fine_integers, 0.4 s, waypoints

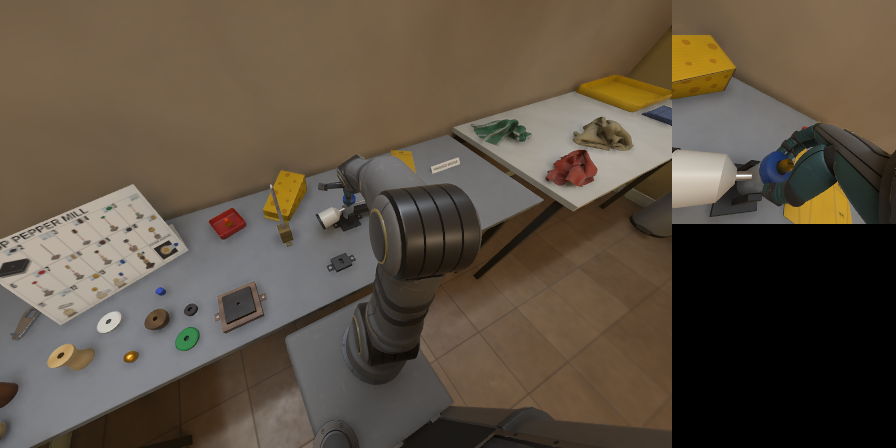R 450 -139 121, 0 2 -100, 81 -58 -1, 36, tips 12 16 104, 20 65 106, 6 65 105. Base. Head -26 52. Camera 7 125 639, 56 -27 -79, -44 -90 0
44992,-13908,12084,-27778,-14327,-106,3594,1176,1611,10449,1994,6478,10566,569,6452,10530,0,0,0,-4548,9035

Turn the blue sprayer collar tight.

45128,-14005,12171,-31330,-1715,-8,2111,1578,2016,10349,1934,5972,10519,469,5953,10430,-6,1,2,-4524,9039
